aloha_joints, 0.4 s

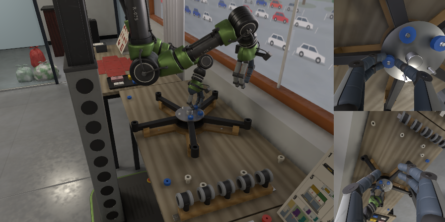R joints 20 -3 124 30 -93 138, 450 -299 361, 0 0 -100, -86 -51 0, 37, tips 0 -27 145, 12 27 147, -12 26 147. L joints -24 9 64 28 -100 47, 406 26 96, 3 1 -100, -91 -42 -3, 17, tips 0 18 144, 12 -14 145, -12 -17 145. Torso joints 797. Base. Camera -85 -1026 740, 26 82 -50, 95 -32 -3
[-0.410, 0.165, 1.118, 0.491, -1.739, 0.814, 0.13, 0.000, 0.018, 0.144, 0.012, -0.014, 0.145, -0.012, -0.017, 0.145, 0.354, -0.060, 2.169, 0.524, -1.618, 2.414, 0.29, 0.000, -0.027, 0.145, 0.012, 0.027, 0.147, -0.012, 0.026, 0.147, 0.797, 0.000, 0.000, 0.000]

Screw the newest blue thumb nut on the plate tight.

[-0.540, 0.254, 0.999, -0.009, -1.929, -0.018, 0.02, 0.000, -0.007, 0.132, 0.012, 0.004, 0.137, -0.012, 0.003, 0.137, 0.355, -0.060, 2.169, 0.524, -1.619, 2.414, 0.29, 0.000, -0.027, 0.145, 0.012, 0.027, 0.147, -0.012, 0.026, 0.147, 0.797, 0.000, 0.000, 0.000]
